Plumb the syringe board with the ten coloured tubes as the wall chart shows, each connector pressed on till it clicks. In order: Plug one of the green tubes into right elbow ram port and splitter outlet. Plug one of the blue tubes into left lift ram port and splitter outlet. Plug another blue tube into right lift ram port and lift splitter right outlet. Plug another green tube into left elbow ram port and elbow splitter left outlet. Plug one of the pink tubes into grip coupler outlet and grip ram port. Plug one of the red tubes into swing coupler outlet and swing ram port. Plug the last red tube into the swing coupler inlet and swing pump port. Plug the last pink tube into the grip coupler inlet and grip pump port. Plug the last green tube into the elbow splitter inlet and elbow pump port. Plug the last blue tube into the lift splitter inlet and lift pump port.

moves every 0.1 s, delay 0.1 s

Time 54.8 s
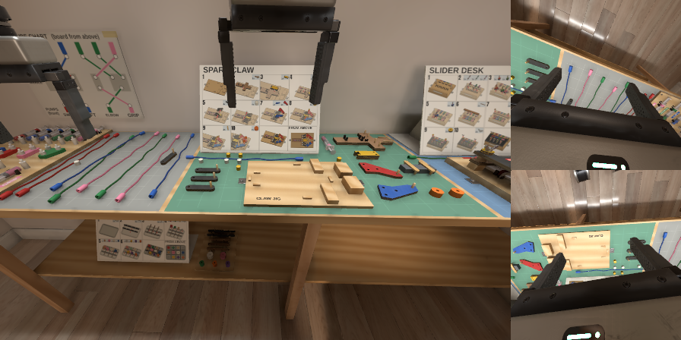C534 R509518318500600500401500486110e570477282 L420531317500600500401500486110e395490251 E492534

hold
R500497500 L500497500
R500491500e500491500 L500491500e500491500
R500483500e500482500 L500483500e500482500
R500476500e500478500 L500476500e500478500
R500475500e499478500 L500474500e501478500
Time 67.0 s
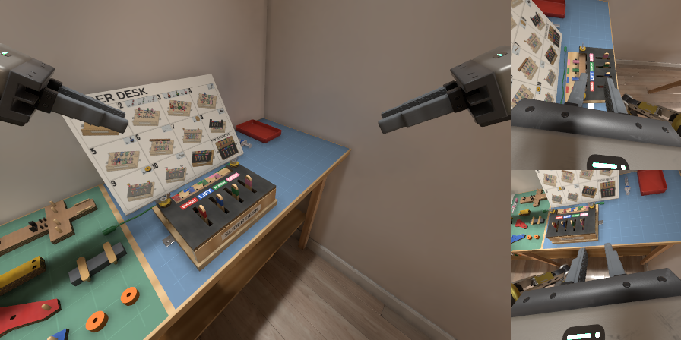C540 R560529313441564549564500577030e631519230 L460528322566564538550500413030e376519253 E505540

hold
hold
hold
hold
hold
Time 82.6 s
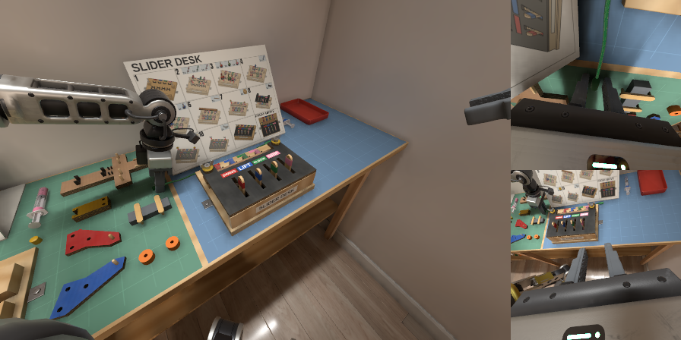C544 R571527305448564557574500567030e630517213 L437594332472595486544500410024e400519298 E513543

L495479498492499517500
L495481498492499516500
L497488499495500510500
hold
hold
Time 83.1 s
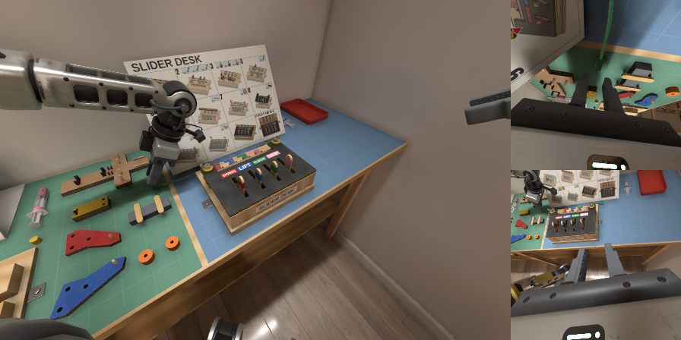C544 R571527305448564557574500567030e630517213 L435585332450583475545500410024e408516304 E513543

hold
L501510501500508501503
L502519501499515502500
L502518501499512502500
L501513501
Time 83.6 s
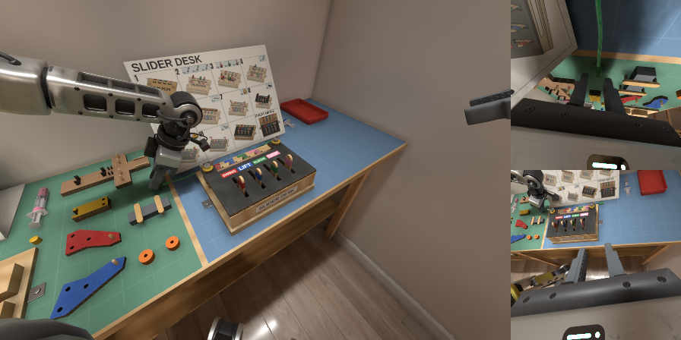C544 R571527305448564557574500567030e630517213 L436592332445582483530500405027e410518306 E513543

L500510500
L500507500500500500473
L500504500
hold
hold
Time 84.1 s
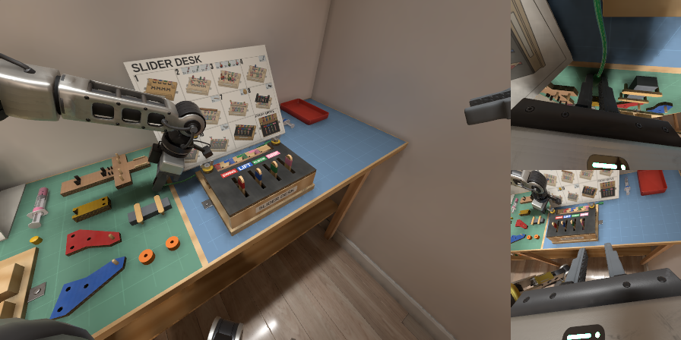C544 R571527305448564557574500567030e630518213 L436594332445582483530500405012e411519306 E513543

hold
hold
L499494500
L499484500e497490496
L500475499e496486494
L500469499501498498500e494485492
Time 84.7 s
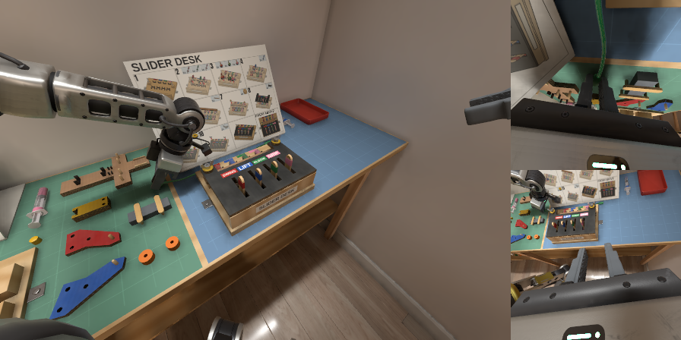C544 R571527305448564557574500567030e630518213 L436589332445582483530500405012e410515305 E513543

L501461500503491492500
L502454501506484486500
L504452502508483483500
L508451504508487483500
L515453510508492485500
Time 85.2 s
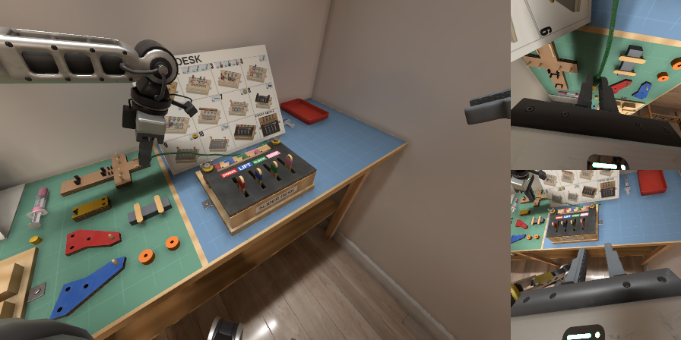C544 R571527305448564557574500567030e630517213 L437566333468593482550501413012e400509295 E513543

L521457515507495488500
L527465518507497489500
L531472521507498490500e515487507
L535478525507499490500e521485510
L540480528507500490500
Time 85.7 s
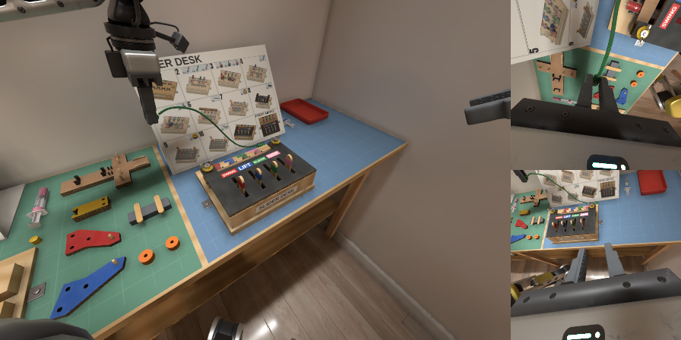C544 R571527305448564557574500567030e630518213 L451546342491599493556500417012e406502297 E513543

L543472529508500488500
R500500500500500500504 L543459529510500486500
R500501500 L537440526513500483500
R501501500500499499500 L530426521514500481500
R501502500499499499500 L517420512510500485500
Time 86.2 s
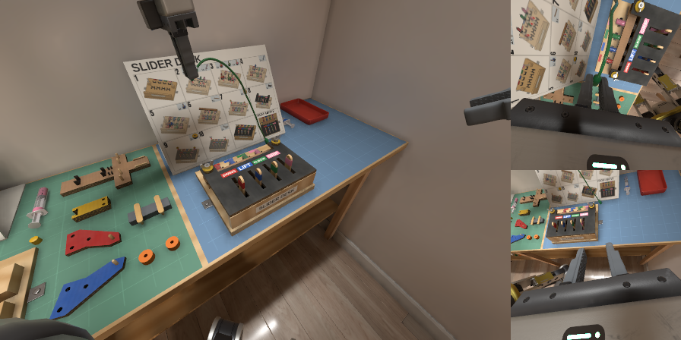C544 R571528305448564557574500567034e630517213 L472523357517598511556500417012e419494300 E513543

R501502501499499500500 L505421504506500492500
R501503501499499499500 L502440500504501494500
R501502501499499499500 L503466499505502494500
R501503501499498499500 L504486497505504493500
R501503501499498499500 L507493492505506492500e483501495
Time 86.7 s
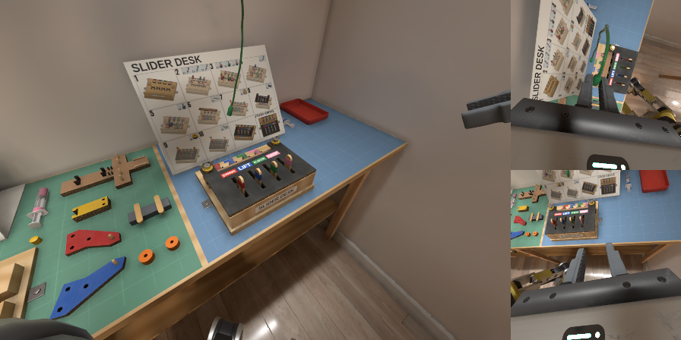C544 R571529305448566554573500569034e630517214 L476492358533592522554500416012e427486298 E513543

R502503501499499499500 L513496486504509493500e483502494
R502503501499499499500e500501504 L517497480504511493500
R501504501499498499500e500501504 L522497474503513494500
R501503501499498499500e500500504 L525497468502514495500
R501503501499499498500 L528498464501515497500
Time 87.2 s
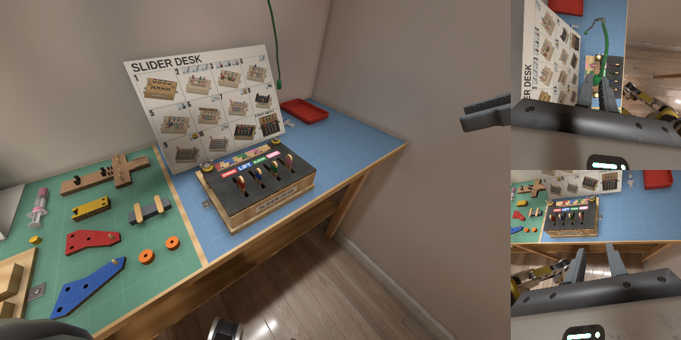C544 R572530306448568551570500571034e630517216 L485490348549585520537500407012e419488295 E513543

R502503501499499498500 L528499463500516500500
R501503501499498499500 L526500465499515502500
R501503501 L524500467499513502500
R501502501499499499500 L522500469499511502500
R501501500 L520500471499509502500
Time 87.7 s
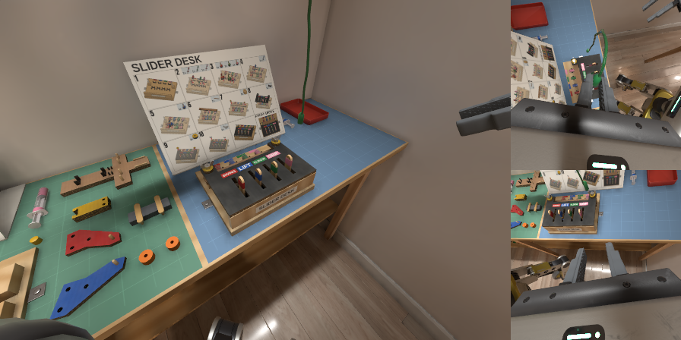C544 R573532306448570549568500573034e630516217 L499490329551586506511501401012e422486296 E513543

R500501500 L514500481500506501500
L506500492
hold
hold
hold
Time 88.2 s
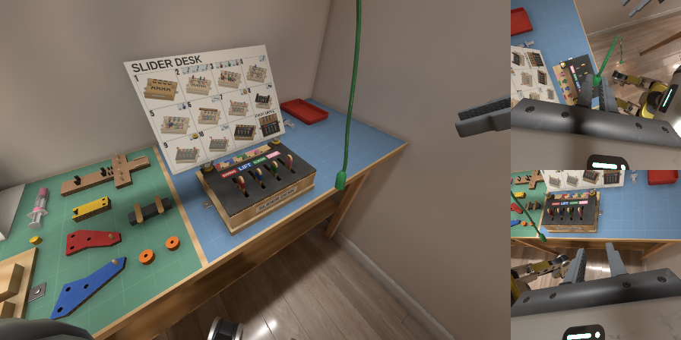C544 R573532306448571548568500573034e630516217 L504490322551586502504501400012e424486296 E513543

hold
hold
hold
hold
hold
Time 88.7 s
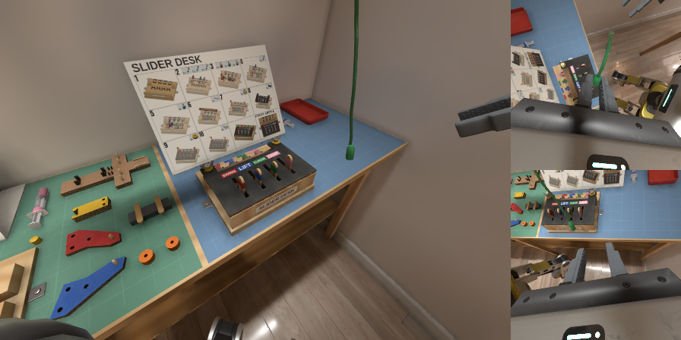C544 R573532306448571548568500573034e630516217 L504490322551586502504500400012e424486296 E513543

hold
hold
hold
hold
hold
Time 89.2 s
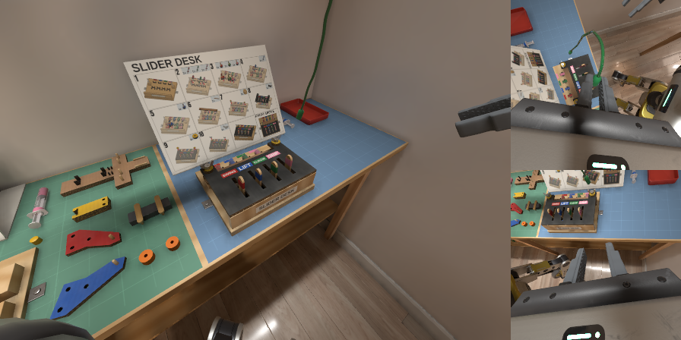C544 R573532306448571548568500573034e630516217 L504490322551586502504500400012e424486296 E513543

hold
hold
hold
hold
hold
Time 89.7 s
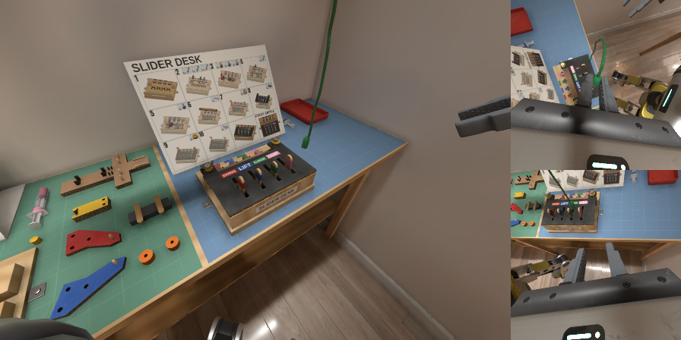C544 R573532306448571548568500573034e630516217 L504490322551586502504500400012e424486296 E513543

hold
hold
hold
hold
hold
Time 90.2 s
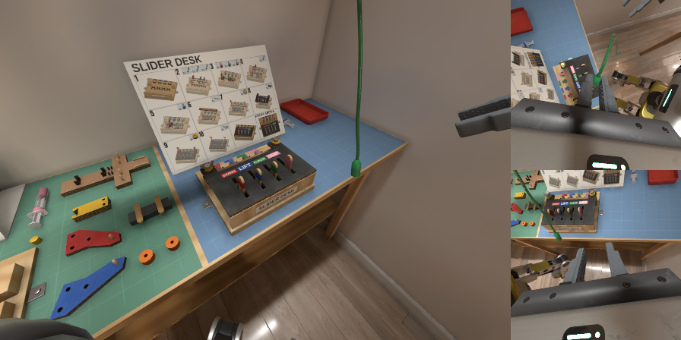C544 R573532306448571548568500573034e630516217 L504490322551586502504500400012e424486296 E513543

hold
hold
hold
hold
hold
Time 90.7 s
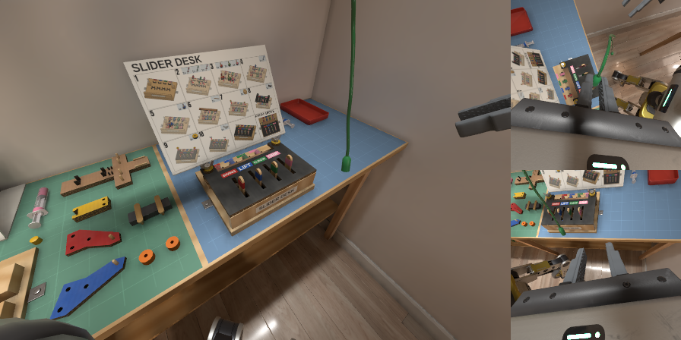C544 R573532306448571548568500573034e630516217 L504490322551586502504500400012e424486296 E513543

hold
hold
hold
hold
hold
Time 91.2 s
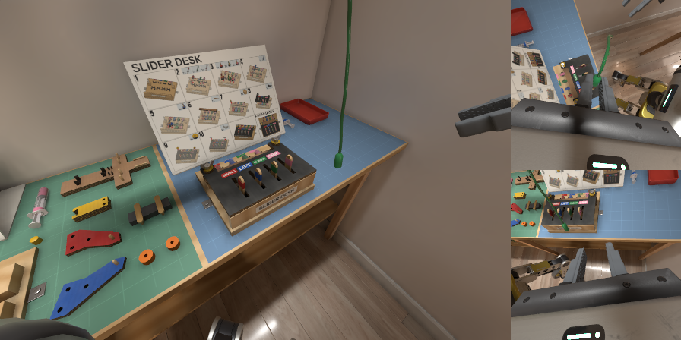C544 R573532306448571548568500573034e630516217 L504490322551586502504500400012e424486296 E513543

hold
hold
hold
hold
hold
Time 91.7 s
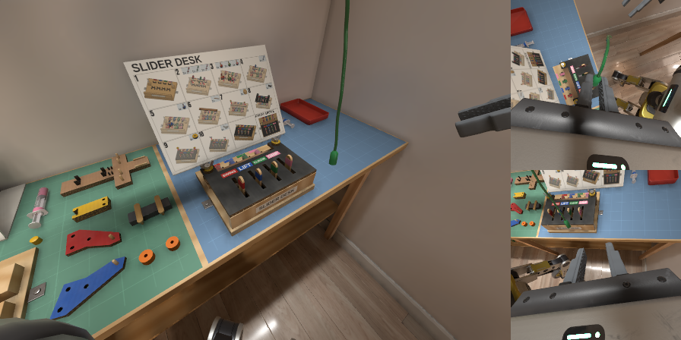C544 R573532306448571548568500573034e630516217 L504490322551586502504500400012e424486296 E513543

hold
hold
hold
hold
hold
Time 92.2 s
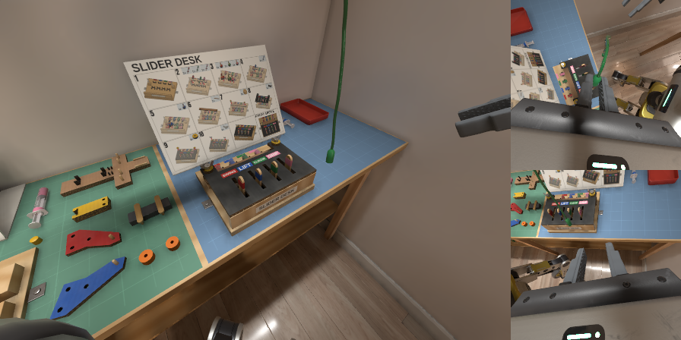C544 R573532306448571548568500573034e630516217 L504490322551586502504500400012e424486296 E513543

hold
hold
hold
hold
hold
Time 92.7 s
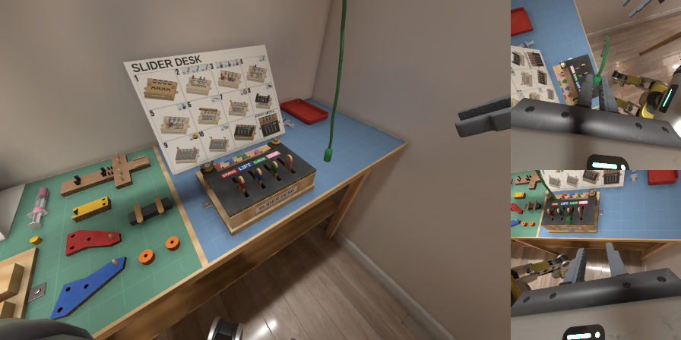C544 R573532306448571548568500573034e630516217 L504490322551586502504500400012e424486296 E513543

hold
hold
hold
hold
hold
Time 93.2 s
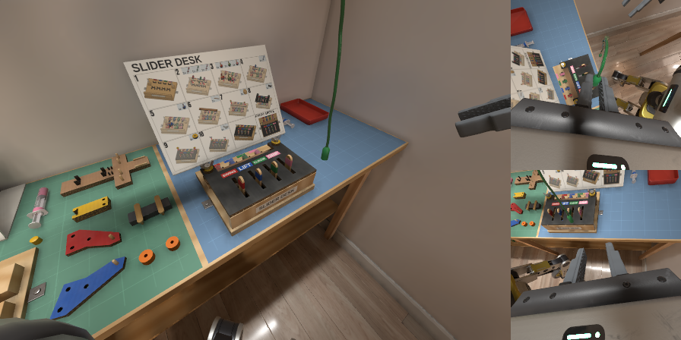C544 R573532306448571548568500573034e630516217 L504490322551586502504500400012e424486296 E513543

hold
hold
hold
hold
hold
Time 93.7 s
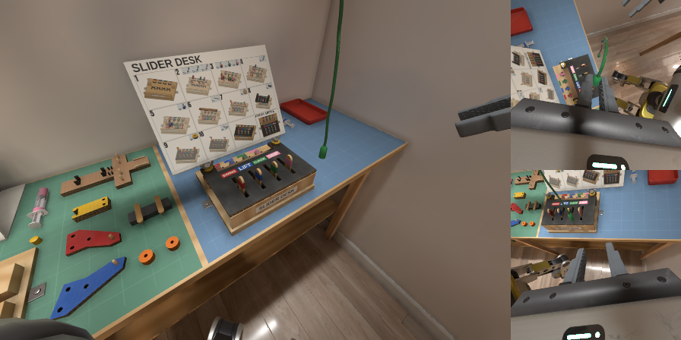C544 R573532306448571548568500573034e630516217 L504490322551586502504500400012e424486296 E513543

hold
hold
hold
hold
hold
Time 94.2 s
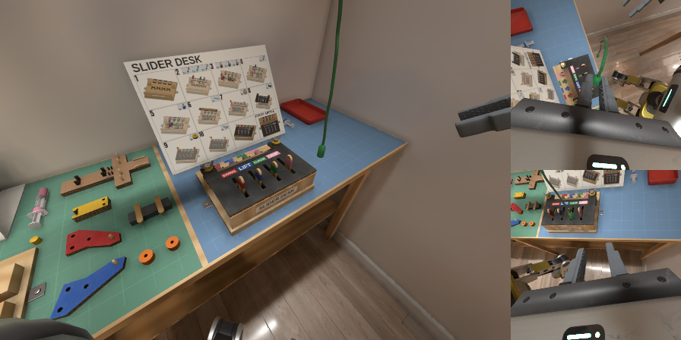C544 R573532306448571548568500573034e630516217 L504490322551586502504500400012e424486296 E513543

hold
hold
R488507503
R475515505
R465521507501500501500
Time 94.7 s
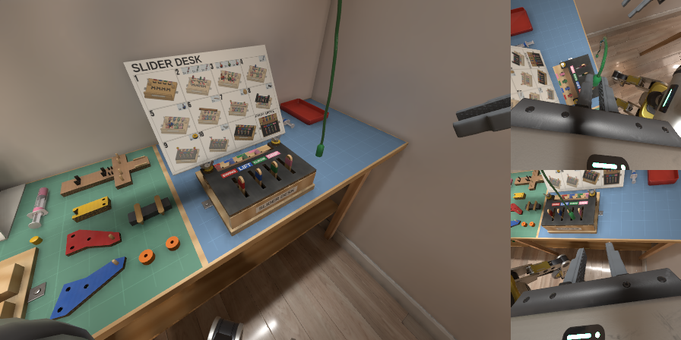C544 R569535307448571548568500573034e629515220 L504490322551586503504501400012e424486296 E513543

R461523508
R460524508e493482523
R460524508501500501500e490479526
R465520507
R473516505
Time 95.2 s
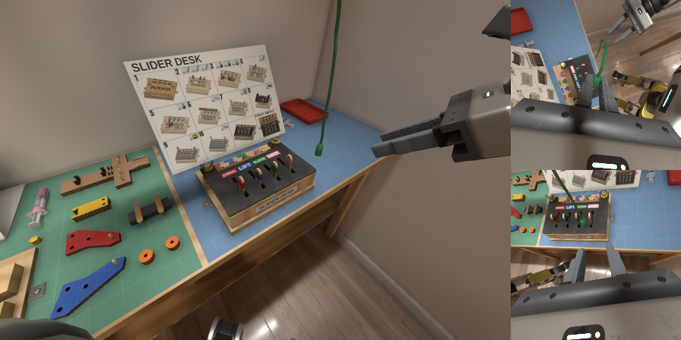C544 R548547312447569549568500573034e625506232 L504490322551586502504500400012e424485296 E513543

R485509502
R495503501501499500500
hold
hold
R494502506502501503500
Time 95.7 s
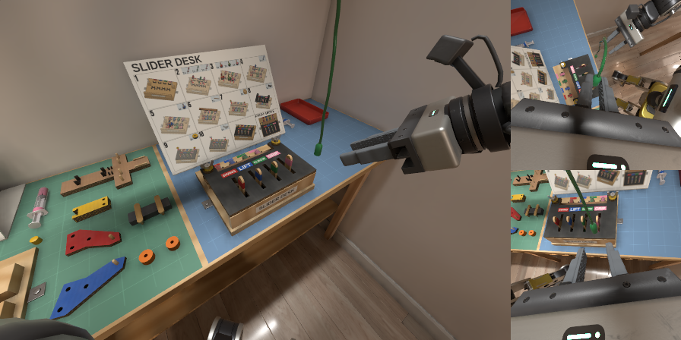C544 R543550313447569550568499574034e624504236 L504490322551586502504501400012e424486296 E513543

R488504512503501506496
R487505514503500506500
R488504513502500504500
R490504511
R491504508
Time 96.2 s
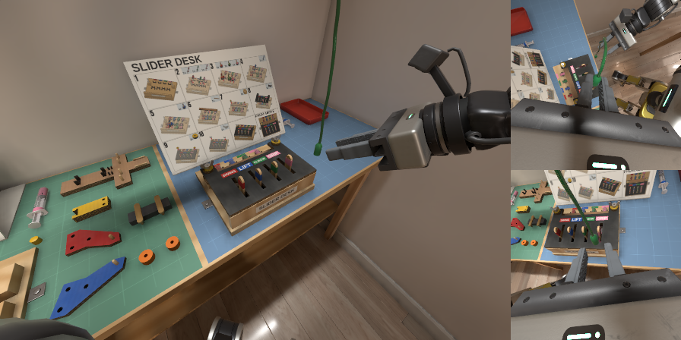C544 R537552319442562553568501573030e621503243 L504490322551586503504501400012e424486296 E513543

R493503506
R495503505
Re496495503
hold
R500499500
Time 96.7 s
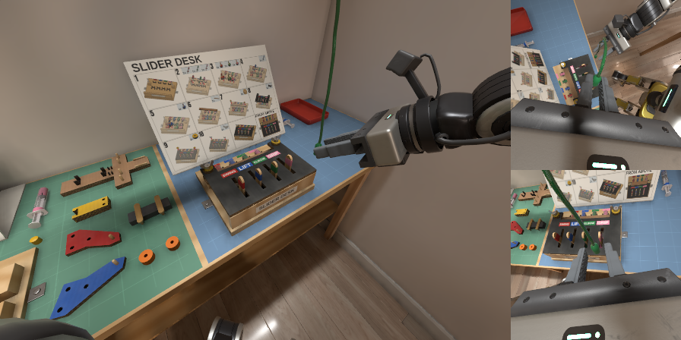C544 R534554321442562553568501573030e618501246 L504490322551586502504500400012e424486296 E513543

R500499500500500500470
hold
R500500500
hold
hold
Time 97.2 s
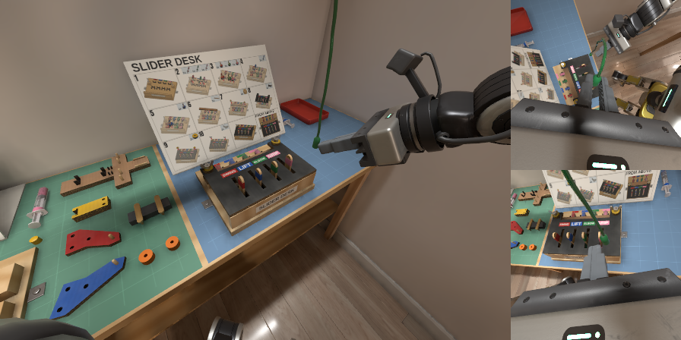C544 R534554322442562553568501573000e618501246 L504490322551586502504501400012e424485296 E513543

hold
hold
R500500500500500500534
hold
hold
